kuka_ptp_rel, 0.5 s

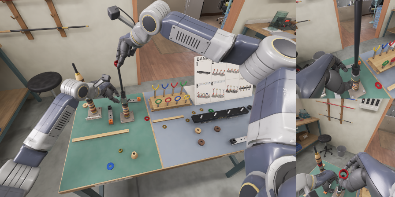R joints 26 106 -81 73 92 -58 56, 618 -1 370, -4 47 -88, 100 9 0, 15, tips 15 26 124, 15 67 125, 7 44 68, -10 41 60, -21 41 54. L joints 25 54 -55 80 47 -64 41, 620 36 169, -2 -49 -87, -100 5 -1, 18, tips 16 -23 125, 15 -67 126, 6 -45 62, -10 -43 56, -22 -42 51. Torso joints 590. Base. Head -12 45. Camera 115 -16 651, 69 -15 -71, -21 -98 0

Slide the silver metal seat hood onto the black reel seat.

R: PTP_REL {A1 -0.07, A2 -2.21, A3 -1.44, A4 1.54, A5 -2.52, A6 1.98, A7 1.49}
R: GRIP(0.0)
L: PTP_REL {A1 6.43, A2 -13.88, A3 1.66, A4 10.20, A5 -12.16, A6 7.89, A7 11.41}
L: GRIP(33.6)
L: SET_thumb({thumb_x -1.2, thumb_y 8.3, thumb_z -0.1})
L: SET_index({index_x 0.0, index_y -10.8, index_z 0.0})
L: SET_middle({middle_x 0.0, middle_y 2.0, middle_z 10.5})
L: SET_ring({ring_x 0.4, ring_y 1.9, ring_z 6.7})
L: SET_little({little_x -0.4, little_y 1.7, little_z 6.8})
